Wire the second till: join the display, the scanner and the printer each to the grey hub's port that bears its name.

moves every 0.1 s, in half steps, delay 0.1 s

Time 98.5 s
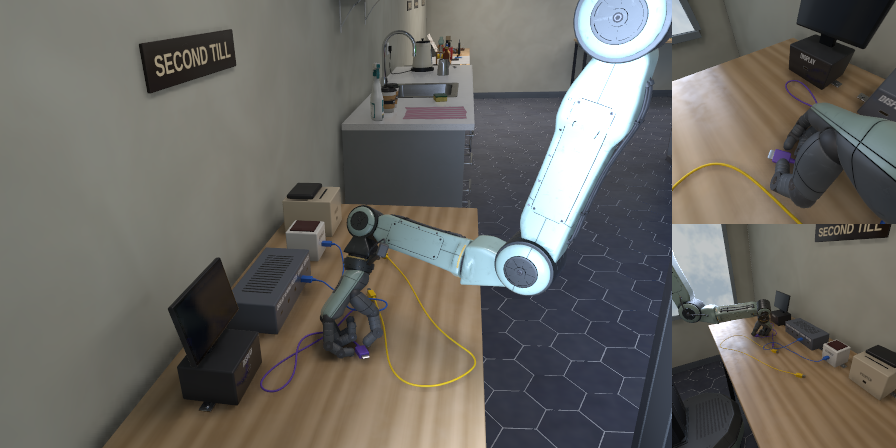C522 R508660481537585462408527472010t523537628i523580632m508553589r486549580e583604463

R514510503499500498500i500498500
R514510503498500501500i500498500
R516510502498500505500i500498500
R513512501496500515500i500498500
R507514501491500526500i500498500
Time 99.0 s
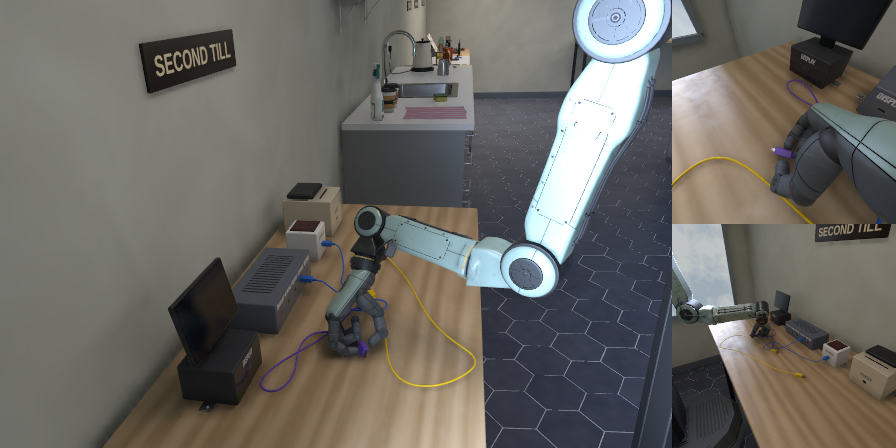C522 R511660481532586461407522472010t522537629i523577631m508553589r486549580e587605462

R504514500490500528500
R502514499491500526500i500499501
R502510499496500515500t500503500i500496501
Ri501496501
Rt499503500i500495500
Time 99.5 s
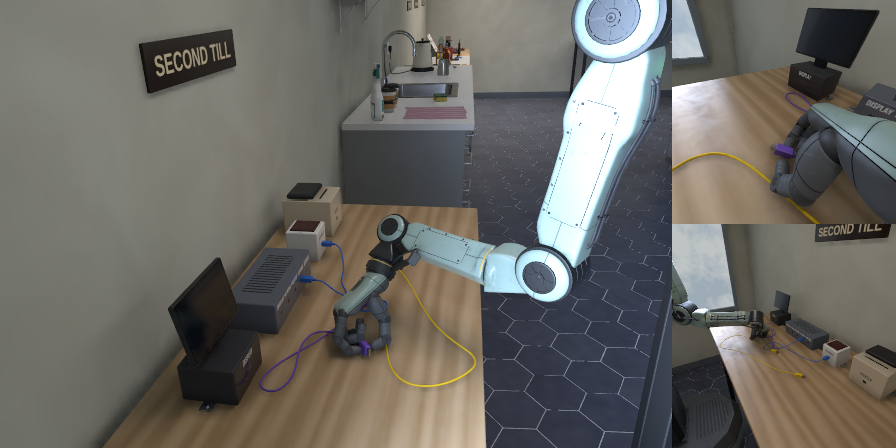C522 R510662481513589456404500471007t523538628i524574631m508553589r486549580e591605460

Rt499503500i500495500
Ri500495500
Ri500495500
Rt500503499i501496498
Rt501514493i503487492m500499497r500500497
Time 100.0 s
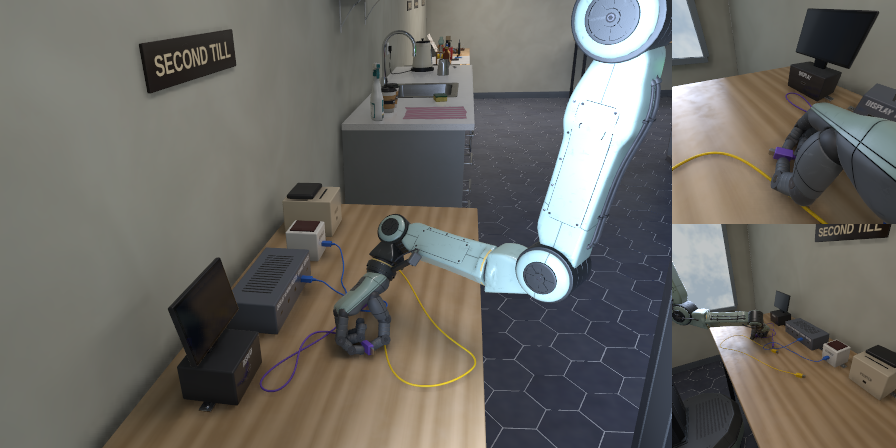C522 R510662481514589456404500471002t523540628i524568631m508553589r486549580e591606460

Rt503524487i505478485m500500496r500500496
Rt503526486i505476484
R499500498m500500496r500500497
R499492498m500500496r500500497
R500482500498500501500t503525486r500500497
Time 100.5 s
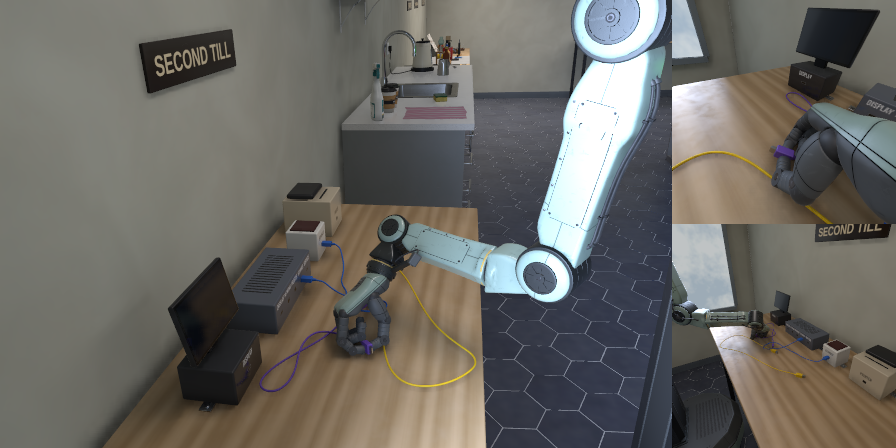C522 R511662481514589456404501471000t523543627i525567630m508553584r486549575e591606459

R500472500t503522488i505479487m500500496r500501497
R500466500t502518491i504482490m500500496r500501497
R500466500t501514493i503486492r500501497
R500474500t501511495i503488494m500500497r500501497
R500482500m500500497r500501497
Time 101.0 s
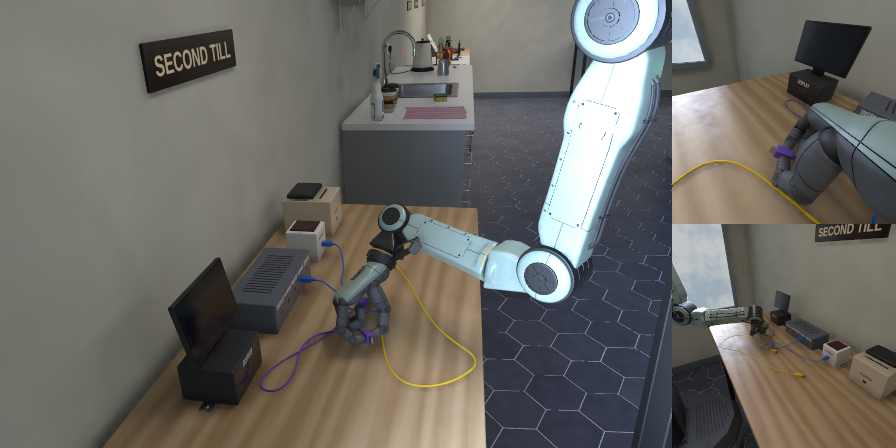C522 R511654481514588455404500471000t523542628i525567630m508553578r486550571e591606459

R500490500
Rt501512494i499488492m500501498r500501498
hold
hold
R490504491501506502500
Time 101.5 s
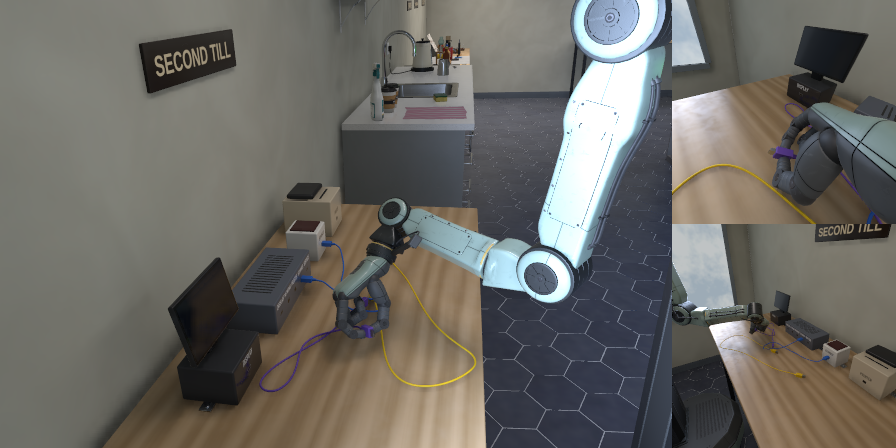C522 R511652481514588455404500471000t522542628i526567631m508554575r486552567e591606459

R479510483499512503500i501489494
R477512477500516504500t503511495
R476512475500520504500t502510495
R474514474500520504500t503512494i501488493m500500501
R472514475500520504500t502511495i500489494
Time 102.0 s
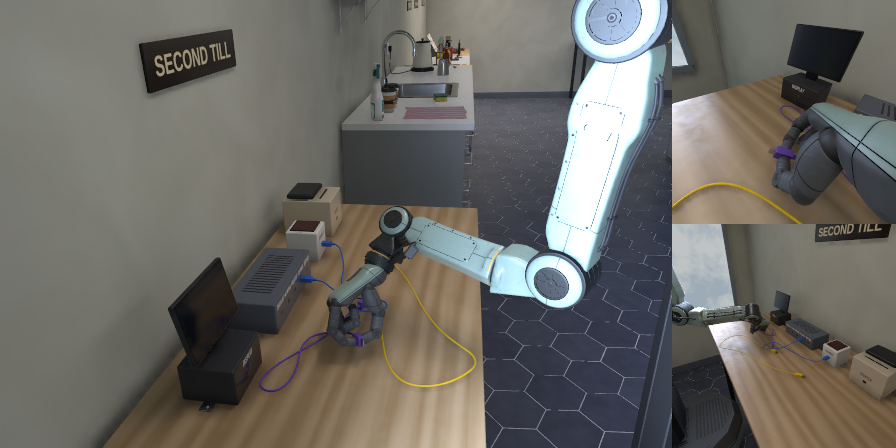C522 R504655476505588453401497484000t523542628i527567631m508554575r486552567e596606454

R474514476501520506500t502513494i500487493
R476514475501518506500t502515492i501485491
R483516481500514504500t503517491i504484490
R489520490499510503500t503519490i504482489
R496522495t503518490m500500499
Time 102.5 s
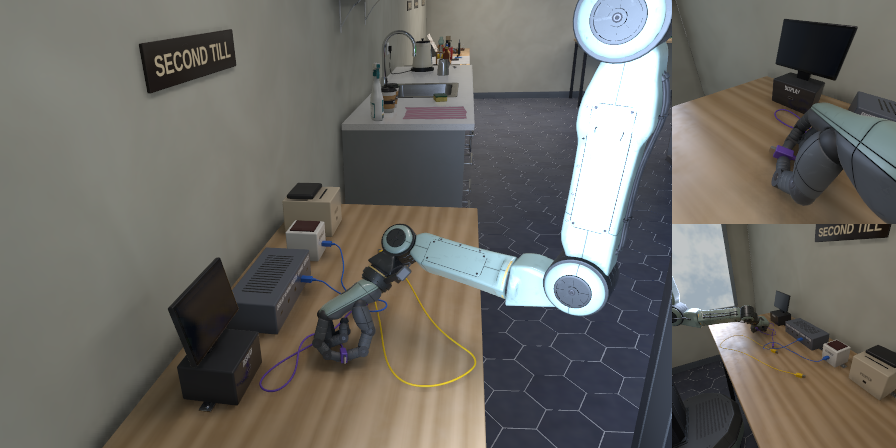C522 R498659470494588453400494500000t523542628i525567631m508554576r486552567e600607450

R499516498t502512494i503488493
R500508500t501504498i501496498m500500499
Rt500499500i499500500m500500501
Ri498500500m500500501
Rt499499500i499500499
